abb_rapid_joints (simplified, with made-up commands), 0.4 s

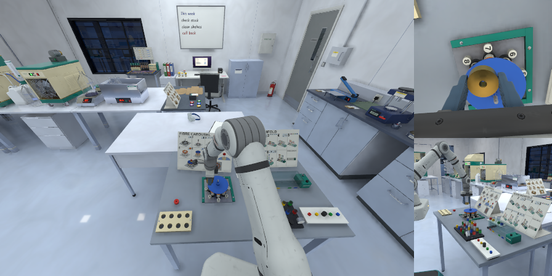R joints -34 44 101 1 36 -71, 516 305 140, -1 0 -100, 97 24 -1, 42. Torso joints 592. Base. Camera 7 175 857, 77 22 -60, 28 -96 0
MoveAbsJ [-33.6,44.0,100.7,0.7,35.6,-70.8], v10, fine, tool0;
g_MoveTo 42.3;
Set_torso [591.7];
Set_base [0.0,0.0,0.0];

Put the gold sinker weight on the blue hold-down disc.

MoveAbsJ [-28.2,43.4,100.3,0.1,36.8,-79.6], v150, fine, tool0;
g_MoveTo 35.4;
